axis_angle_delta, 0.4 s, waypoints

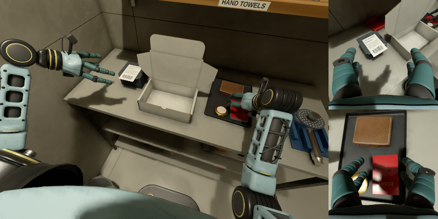R 566 -208 45, 58 6 -81, -4 -99 -10, 80, tips 19 -48 131, 19 48 131, -19 48 131, -19 -48 131. L 472 368 180, 65 -50 -57, -61 -79 0, 112, tips 19 66 131, 19 -66 131, -19 -66 131, -19 66 131. Base. Head 16 54. Camera 123 21 505, 56 16 -81, 27 -96 0

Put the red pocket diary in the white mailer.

right position: 0.5 1.0 -0.6; rotation: -0.94 0.34 0.05 1.3; gripper: 8.1; thumb: 0.0 0.0 0.0; index: 0.0 0.0 0.0; middle: 0.0 0.0 0.0; ring: 0.0 0.0 0.0
left position: 0.0 0.0 0.0
base: 0.0 0.0 0.0
head: -0.8 -0.1
